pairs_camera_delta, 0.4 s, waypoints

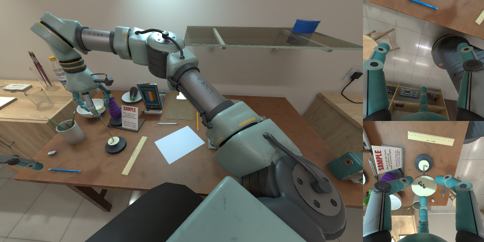R -316 -46 507, 0 73 68, -57 56 -60, 52, tips 0 -33 146, 30 18 146, -29 17 147. L -450 158 322, 0 73 68, 75 -45 48, 142, tips 0 82 147, 71 -41 147, -71 -41 147. Base. Head -41 43. Camera 548, 0 -73 -68

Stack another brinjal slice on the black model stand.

R: position x=-2 y=+45 z=+43 rotation rx=+0.6 ry=-0.1 rz=+0.4 grip=-15 thumb thumb_x=+0 thumb_y=+4 thumb_z=-1 index index_x=-5 index_y=-3 index_z=-1 middle middle_x=+6 middle_y=-2 middle_z=-1 | L: position x=+0 y=+0 z=+0 | base forward=+0 left=+0 turn_left=+0.0
